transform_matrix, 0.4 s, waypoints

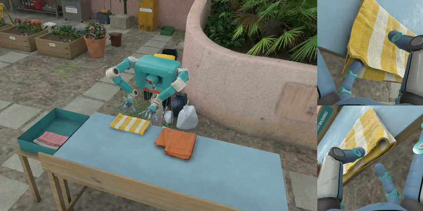R 459 -118 849, 94 12 -31, -31 -2 -95, 26, tips 0 -20 123, 92 0 112, 0 20 123, -97 0 108. L 486 119 850, 84 -12 -54, 53 -8 84, 60, tips 0 43 123, 96 0 108, 0 -31 124, -95 0 109. Base. Camera 2036 845 2095, -78 -31 -54, -40 91 5
right matrix: 0.116 -0.314 0.942 0.459 -0.993 -0.019 0.116 -0.118 -0.018 -0.949 -0.314 0.849; gripper: 0.026; thumb: 0.000 -0.020 0.123; index: 0.092 0.000 0.112; middle: 0.000 0.020 0.123; ring: -0.097 0.000 0.108
left matrix: 0.141 0.529 0.837 0.486 0.990 -0.079 -0.117 0.119 0.004 0.845 -0.535 0.850; gripper: 0.060; thumb: 0.000 0.043 0.123; index: 0.096 0.000 0.108; middle: 0.000 -0.031 0.124; ring: -0.095 0.000 0.109
base: 0.000 0.000 0.000

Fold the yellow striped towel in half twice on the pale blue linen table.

right index: 0.096 0.000 0.108
left matrix: 0.141 0.527 0.838 0.509 0.990 -0.072 -0.121 0.122 -0.003 0.847 -0.532 0.854; middle: 0.000 -0.031 0.123; ring: -0.097 0.000 0.108
